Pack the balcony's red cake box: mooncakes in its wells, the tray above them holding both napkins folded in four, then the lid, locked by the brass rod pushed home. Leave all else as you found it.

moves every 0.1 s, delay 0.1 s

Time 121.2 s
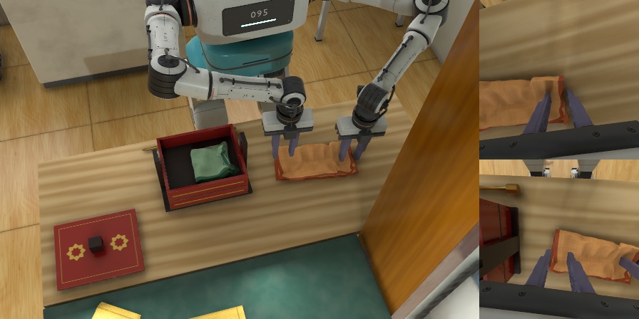C557 R534795447500600500599500512036e460713447 L584807451497600500599503512036e630717508

hold
hold
hold
hold
hold
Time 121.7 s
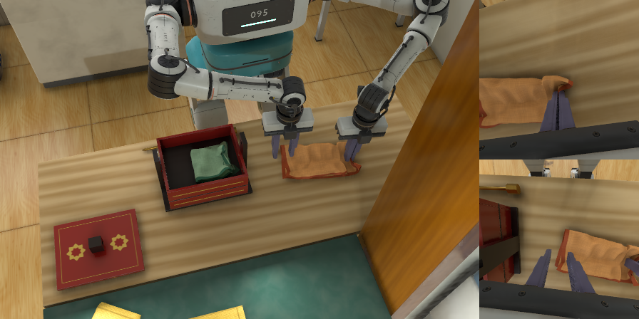C557 R534795447500600500599500512036e460713447 L584807450496600499599504512002e630717508

hold
L498497501501500498500e496492497
L495489500
L487480497500500500500
L481476497499500504500
L482480497498500506500
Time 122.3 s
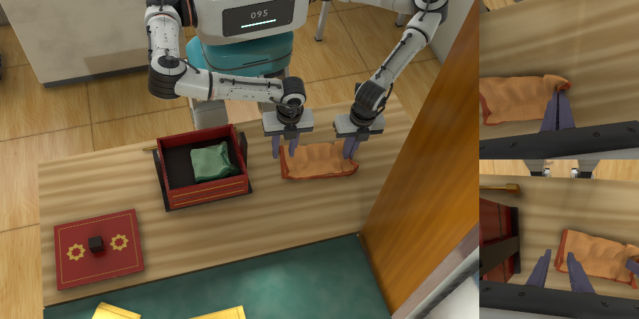C557 R534795446499600500599501512036e460713448 L581802450497600500599503512002e628714507

L486486498498500506500
L492493499
hold
hold
hold
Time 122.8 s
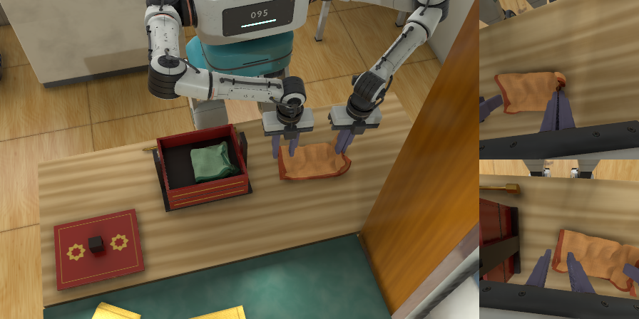C557 R534795446500600500599500512036e460713448 L575795449490599498599511512002e629713508

hold
R501508499500500499500
R501515498500500498500
R501520497501500497500
R502520497501500497500
R501517498500500498500
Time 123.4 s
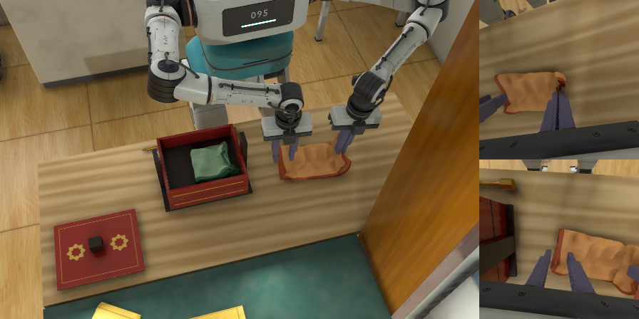C557 R534800446502600501599498512036e459717447 L575796449490599498599511512002e629713508

R501512499
R501510500
R500509500
R500506500
hold
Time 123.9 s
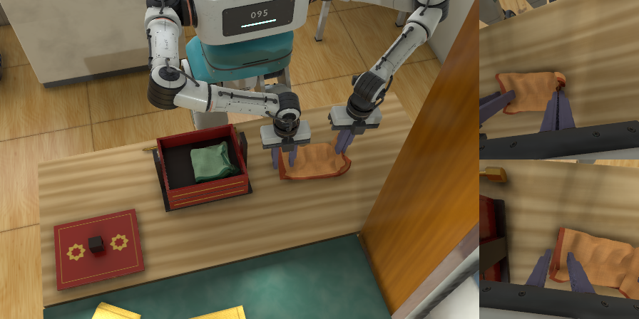C557 R535807445504600500599496512036e460721446 L575795449490599498599510512002e629712508

hold
hold
R499505500500500499464
hold
hold
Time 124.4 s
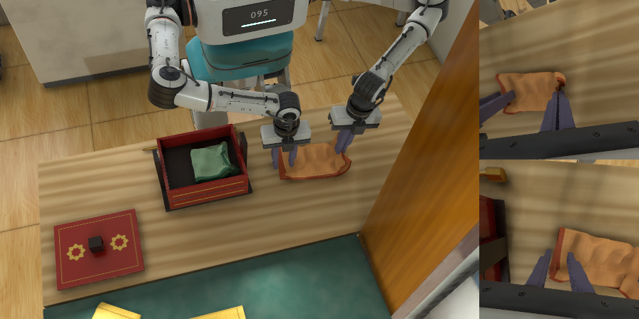C557 R535807445504600500599496512036e460721446 L575796450490599498599510512002e629713508

R502504500
hold
hold
hold
hold
R500498500500500502500
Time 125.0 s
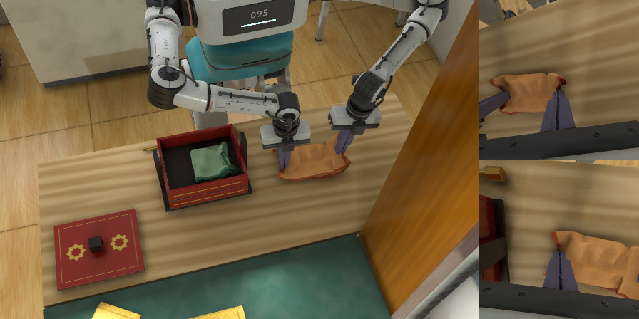C557 R535807445505600500599495512002e459721446 L575796449490599498599510512002e629713508

R503490501500500503500e509492502
R511480501501500500500e509487503
R517476502501500496500e504490502
R516480502501500494500e500494501
R512486502501500495500
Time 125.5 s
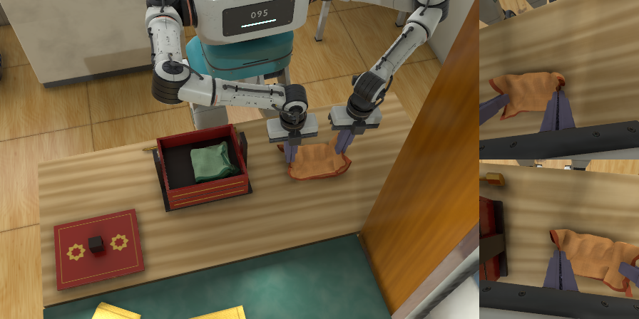C557 R540798446506600501599494512002e462717447 L575796449490599498599510512002e629713508

R507492501501500497500
hold
hold
hold
hold
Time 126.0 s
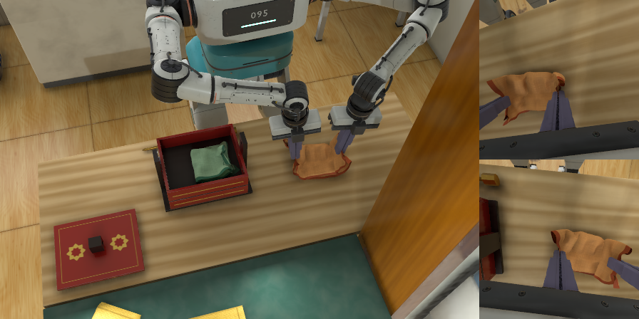C557 R543796446510599502599490512002e462716447 L575796449490599498599510512002e629713508

hold
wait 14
R497488501500498498500 L499488502500498501500
R494474502501497497500 L498474505500497503500
R491461503501496496500 L496461508500495504500e505486513
R488454504501494495500 L493454509500494505500e504482514
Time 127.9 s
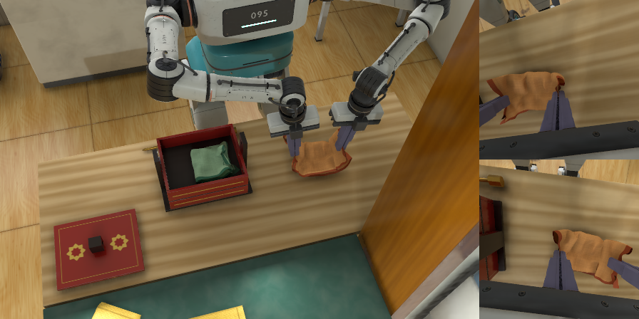C557 R541790446513599503598487514002e458714447 L575790450488599497598512514002e630711510

R482453502500494496500 L486452507500495505500e499481509
R475456500500496497500 L478455504500496503500
R470460498 L470460500
R465464495 L464464498501499501500
R463467494 L461467497501500501500
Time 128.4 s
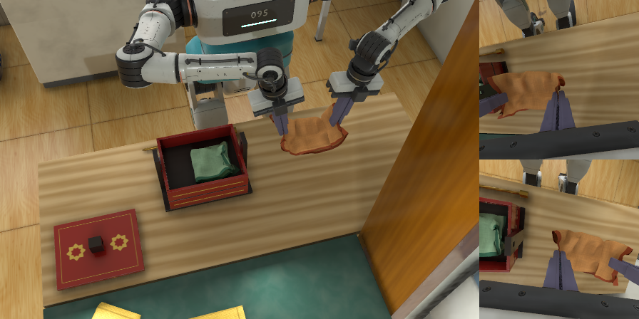C557 R530766447519598504596480522002e442705450 L565766453482598495596519522002e628701512

R463468495e469489511 L460468496e473478483
R461470494e469491512 L458470495e470478483
R458473492e468496512 L455474493e467482482
R455480491e466501513 L453481491e464486481
R453485490501500500500e466506514 L452488490
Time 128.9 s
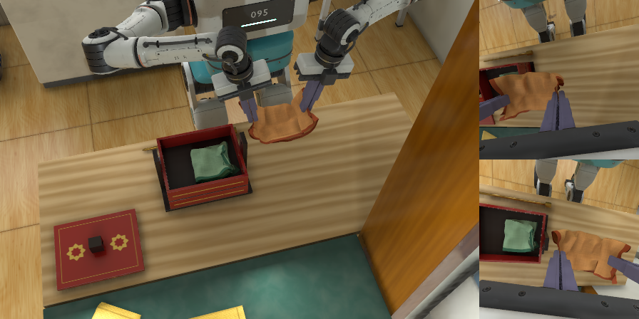C557 R509749444519598504596480522002e424701456 L542749452481598496596519522002e612690503

R452491488e465508516 L451494489
R451496487500500499500 L450499487
R450498487 L450501486
R450498487500500500500 L450502487
R450498487501500500500 L452505488e455503488
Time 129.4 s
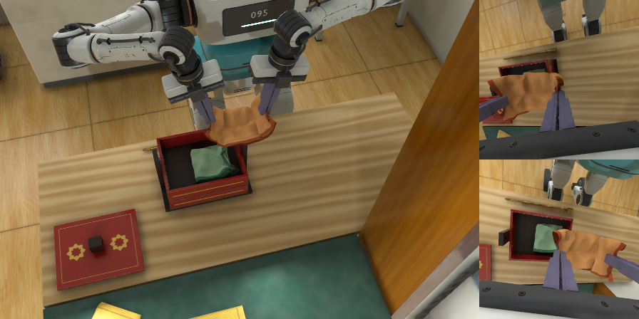C557 R482744439521598504595478522002e405707466 L515745446482598497596519522002e588687492

R452500487 L455509488e457505490
R460506489500500499500 L460519489e464511490
R471513493 L467532491e472517490
R483517496500500500500 L478543493e484520490
R492519497 L487547496e493520490
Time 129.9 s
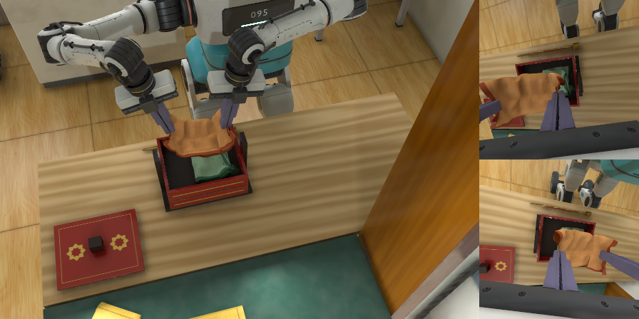C557 R458746433523597505595476521002e393714476 L492754441482598497596519522002e565692486

R497520498500500500500 L492546498e497519491
R499520500500500499500 L493543499e497518493
R500520501 L496538499
R501522500 L498533500
R503521500 L499528500
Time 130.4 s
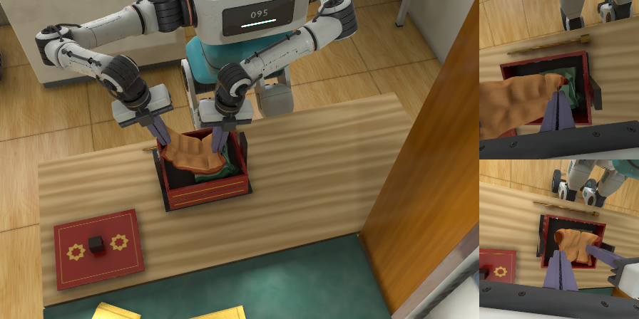C557 R456757433524597505595476521002e390718479 L486778440481598496596519522002e562703482

R503517501 L499523500
R501510501 L499513499
L500504500
L500500500
hold
